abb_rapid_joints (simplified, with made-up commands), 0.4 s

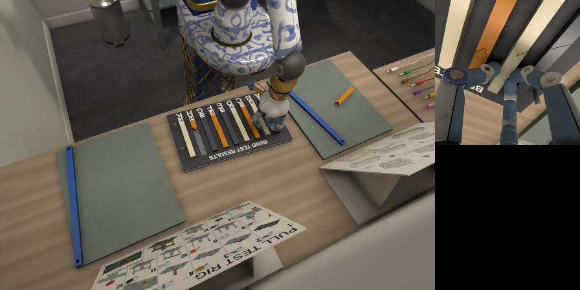R joints 20 28 15 116 -18 37 -77, 466 -75 29, 0 -7 -100, 10 99 -7, 9, tips 0 -18 146, 5 8 142, -5 8 142. Torso joints 557. Base. Camera 839 -447 751, -44 23 -87, 42 90 3
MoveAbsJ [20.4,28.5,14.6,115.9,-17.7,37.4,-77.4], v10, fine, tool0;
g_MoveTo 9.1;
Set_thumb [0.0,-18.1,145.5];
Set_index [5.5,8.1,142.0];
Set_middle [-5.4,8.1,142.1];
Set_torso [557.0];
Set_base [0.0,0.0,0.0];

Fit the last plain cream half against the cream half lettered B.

MoveAbsJ [20.6,28.5,14.7,115.8,-17.5,37.4,-77.7], v10, fine, tool0;
g_MoveTo 13.0;
Set_thumb [0.0,-20.8,145.8];
Set_index [7.7,9.8,142.7];
Set_middle [-7.7,9.8,142.9];
Set_base [0.0,0.2,0.0];
